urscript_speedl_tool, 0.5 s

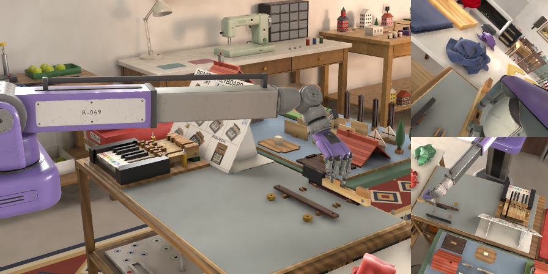R 334 605 1431, 0 100 0, 53 0 -85, 4, tips 15 30 121, 15 67 122, 7 32 70, -8 29 65, -17 31 57. Base. Camera 714, -1 31 95, 100 4 0

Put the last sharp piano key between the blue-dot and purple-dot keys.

speedl(in_tool([-0.008, -0.013, -0.024, 0.00, 0.00, -0.04]), a=5)
rq_move(255)
set_thumb([0.000, 0.000, 0.000])
set_index([0.000, 0.000, 0.000])
set_middle([0.000, 0.000, 0.000])
set_ring([0.000, 0.000, 0.000])
set_little([0.000, 0.000, 0.000])
set_base([0.000, 0.000, 0.000])
